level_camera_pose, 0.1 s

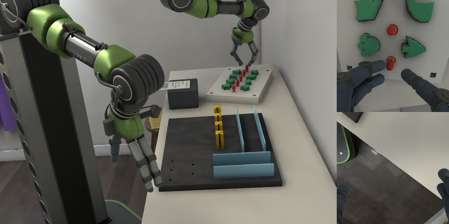R -128 482 756, 0 100 0, 63 0 -78, 126, tips 0 -75 146, 12 74 147, -12 74 147. L 263 583 1666, 8 100 2, -91 6 41, 23, tips 0 21 146, 12 -19 147, -12 -19 147. Base. Camera 656, -4 42 90, 99 11 0
R468620439500600500563500422126t500500500i500500500m500500500 L566646666508600502409506541023t500500500i500500500m500500500 B500500500

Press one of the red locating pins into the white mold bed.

L565645667508600504401508507062t500521500i500479500m500479500
